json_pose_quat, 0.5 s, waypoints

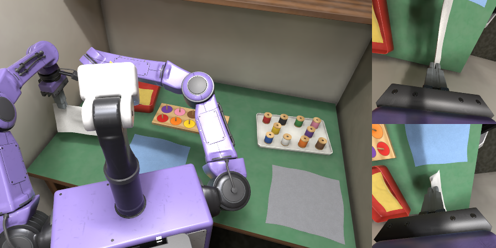R 509 43 997, 0 0 -100, -90 44 0, 2. L 588 204 997, 0 -1 -100, -90 44 0, 2. Base. Camera -290 -28 1699, 68 -19 -71, -25 -97 2
{"right": {"position": [0.509, 0.043, 0.997], "rotation": [0.000, 0.527, -0.850, 0.003], "gripper": 0.002}, "left": {"position": [0.588, 0.204, 0.997], "rotation": [0.001, 0.529, -0.849, 0.003], "gripper": 0.002}, "base": [0.000, 0.000, 0.000]}

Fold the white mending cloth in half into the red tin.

{"right": {"position": [0.513, 0.042, 0.995], "rotation": [0.002, 0.526, -0.851, 0.000], "gripper": 0.000}, "left": {"position": [0.593, 0.202, 0.995], "rotation": [0.004, 0.529, -0.849, 0.000], "gripper": 0.000}, "base": [0.124, -0.007, -0.108]}
